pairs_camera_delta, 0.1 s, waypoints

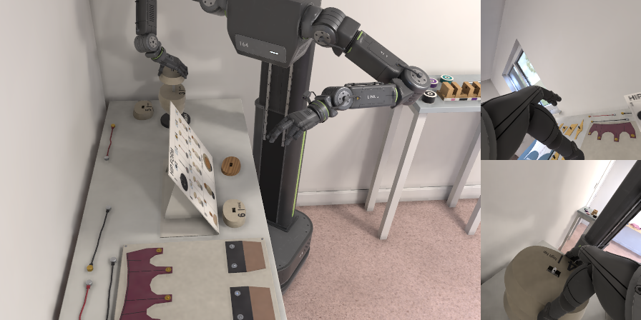R -280 -354 1910, -12 58 81, 98 -8 20, 81, tips 13 -11 103, 17 94 101, 4 94 103, -11 91 102, -24 87 86. L 108 -55 1273, -59 76 27, 52 10 85, 81, tips 13 10 103, 20 -89 104, 5 -89 105, -8 -33 56, -18 -33 50. Base. Camera 1124, 4 -80 -60

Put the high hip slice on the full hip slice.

R: position x=-1 y=+41 z=+30 rotation rx=+0.2 ry=+0.9 rz=-0.4 grip=-3 thumb thumb_x=-4 thumb_y=+22 thumb_z=+2 index index_x=+0 index_y=-12 index_z=+3 middle middle_x=+0 middle_y=-11 middle_z=+2 ring ring_x=+1 ring_y=-13 ring_z=+3 little little_x=+0 little_y=+1 little_z=+0 | L: position x=-1 y=+0 z=+0 thumb thumb_x=+0 thumb_y=+0 thumb_z=+0 index index_x=+0 index_y=+0 index_z=+0 middle middle_x=+0 middle_y=+0 middle_z=+0 ring ring_x=+0 ring_y=+0 ring_z=-1 little little_x=+0 little_y=+0 little_z=+0 | base forward=+0 left=+0 turn_left=+0.0
